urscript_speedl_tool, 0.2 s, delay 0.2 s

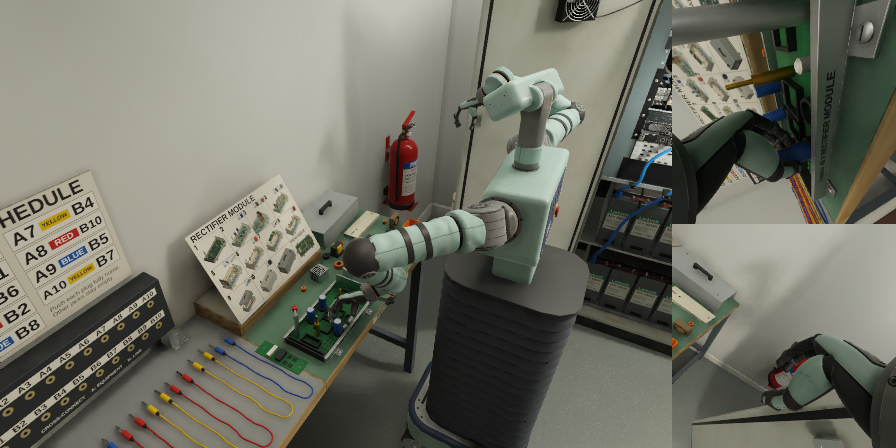R 455 624 1520, 0 100 0, -74 0 67, 39, tips 13 14 105, 20 64 106, 5 65 105. L -29 950 866, -44 58 -68, 85 1 -53, 19, tips 13 -23 105, 21 -53 106, 6 -54 105. Base. Camera 995, -2 57 82, 100 4 0

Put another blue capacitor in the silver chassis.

speedl(in_tool([0.000, 0.000, 0.000, 0.00, 0.00, 0.00]), a=5) # right
rq_move(133) # right
set_thumb([0.000, 0.000, 0.000]) # right
set_index([0.000, 0.000, 0.000]) # right
set_middle([0.000, 0.000, 0.000]) # right
speedl(in_tool([0.002, 0.000, 0.000, 0.00, 0.00, 0.00]), a=5) # left
rq_move(242) # left
set_thumb([0.000, 0.000, 0.000]) # left
set_index([0.000, 0.000, 0.000]) # left
set_middle([0.000, 0.000, 0.000]) # left
set_base([0.000, 0.000, 0.00])
